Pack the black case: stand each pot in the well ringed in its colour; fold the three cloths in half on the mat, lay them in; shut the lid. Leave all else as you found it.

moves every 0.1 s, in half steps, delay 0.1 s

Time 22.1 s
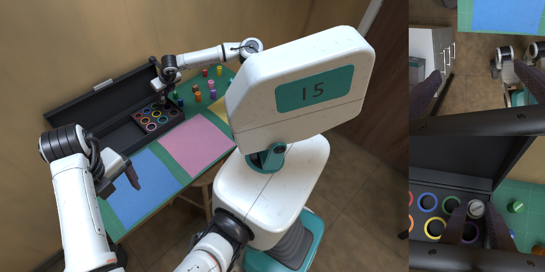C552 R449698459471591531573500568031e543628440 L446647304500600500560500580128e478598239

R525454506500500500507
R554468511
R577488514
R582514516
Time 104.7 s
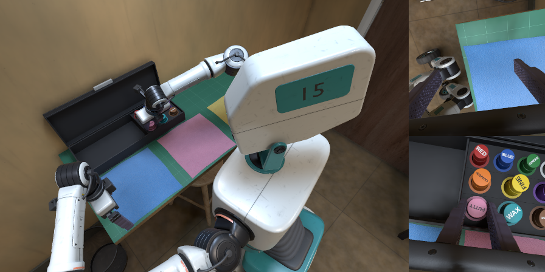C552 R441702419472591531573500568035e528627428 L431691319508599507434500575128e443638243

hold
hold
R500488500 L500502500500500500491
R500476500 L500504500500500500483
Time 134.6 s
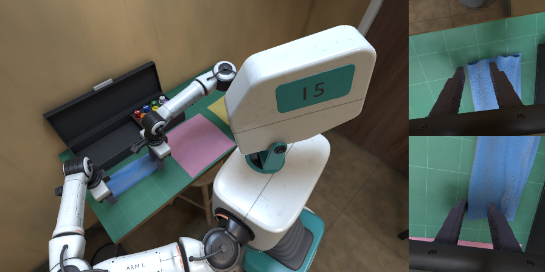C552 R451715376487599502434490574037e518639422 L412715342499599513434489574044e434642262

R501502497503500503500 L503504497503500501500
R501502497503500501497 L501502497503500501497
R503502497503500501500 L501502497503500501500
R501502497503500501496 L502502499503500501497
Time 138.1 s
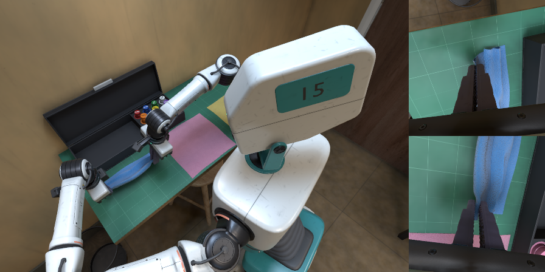C552 R450705377478597507435480573009e520632421 L412705343495597524435479573003e437640255

R476454527 L477454527
R476450527 L477452527
R476450527 L477450527
R476450527 L477450525
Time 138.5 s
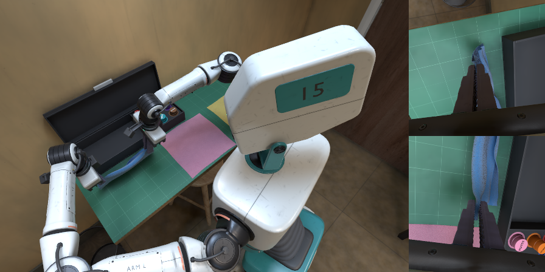C552 R444695383478597507435480573009e521629421 L407695349496597523435479573003e435637262

R477450527 L477450525
R479450526 L479450524
R479454524 L481454524
R480460522 L482458521
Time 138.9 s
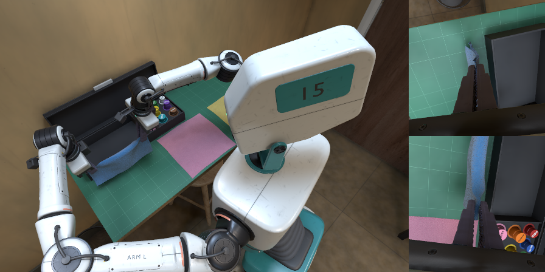C552 R439684388478597507435480573009e521626419 L402684354496597523435479573003e435632270

R483466518 L483466518
R486472515 L486474515
R491482510 L491482510
R494490506 L494488506
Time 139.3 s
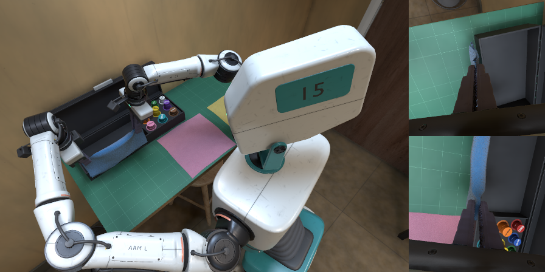C552 R436677392478597507435480573009e520624416 L399677358495597523435479574003e435629277

hold
hold
R500500500 L500500500
hold
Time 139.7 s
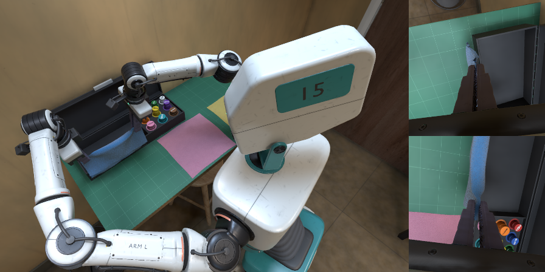C552 R435676393477597507435479573009e519624415 L398676359495597524435479573003e435629278

hold
hold
hold
hold
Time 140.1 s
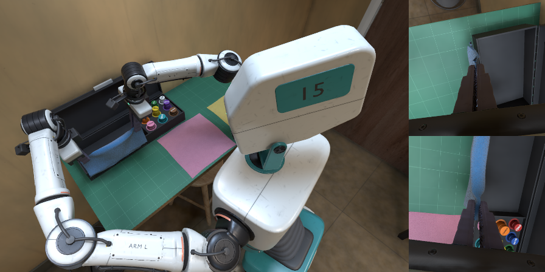C552 R435676393477597507435479573009e519624415 L398676359495597524435479573003e435629278

hold
hold
hold
hold
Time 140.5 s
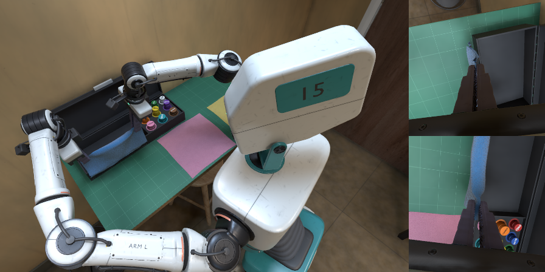C552 R435676393477597507435479573009e519624415 L398676359495597524435479573003e435629278

hold
hold
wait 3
R504510494 L505512496
R508522491 L508524491e500504481
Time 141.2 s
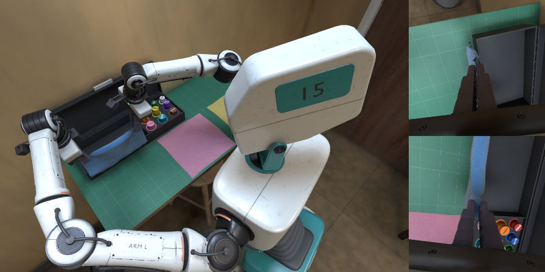C552 R435676393477597507435479573009e519624415 L398676359495597524435479573003e435629278

R512532485501500502500 L512532485503500501500
R519536481503500503500 L518534479504500501500
R523538473505500502500 L524540473505500502500
R528542469503500503500 L529542467505500502500
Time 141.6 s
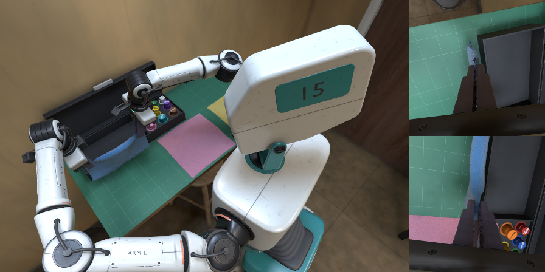C552 R438682389476597509436477573009e521625418 L401682356494597525436477573003e435631271

R532546464503500503500 L532546464503500503500
R533548461504500505500 L533548461503500503500
R534550459505500502500 L534552459503500503500
R536552458503500503500e499498496 L536552458505500502500
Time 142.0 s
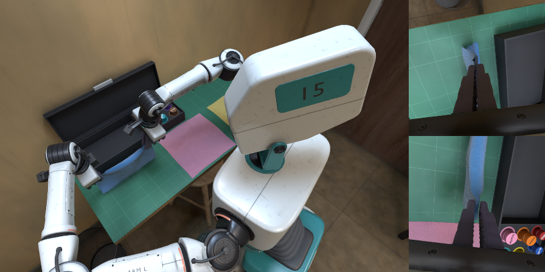C552 R445692382473595512436473572009e522626421 L408692348491596528436473572003e437636258

R536552458503500503500e496500493 L535552461505500502500
R535548461503500503500 L535550461503500503500
R532546464503500503500 L532546464503500503500
R529542467503498503500 L529542467505500502500
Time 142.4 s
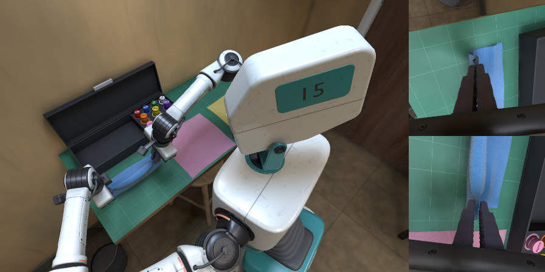C552 R453703373470594515437469572009e521627419 L415703339488594531437469571003e441643245

R526536472505498502500 L526536470
R521528476505500502500 L521528476503500503500
R516522480503500503500 L517522482503500503500
R512516485503500503500 L512516485503500503500
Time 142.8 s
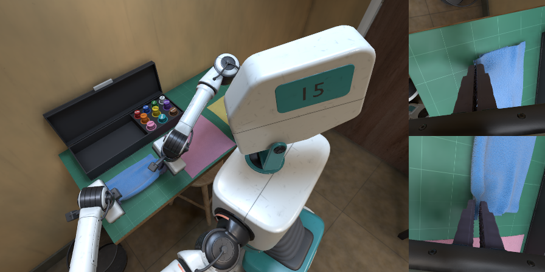C552 R458711367468593518438465570009e518628416 L421711333486593534438465570003e446648236

L506508492
hold
R500500500
hold
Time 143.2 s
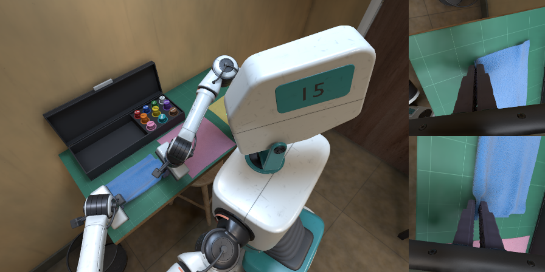C552 R460713365466592520438463569009e517628414 L423713331485592536438463569003e448650233

R500500500500500500513 L500498500501500502519
hold
hold
hold
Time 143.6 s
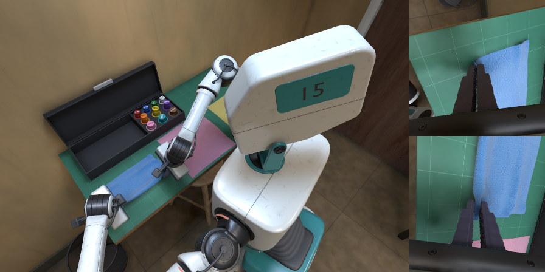C552 R460713365467592519438463569019e517628414 L423713331484592536439463569012e448650233

R500498500 L500498500499500498500
R503488497497500497500 L503490497496500495500
R504478494491500492500 L503478497491500492500
R499470503485500486500 L499472503485500488500e477470537
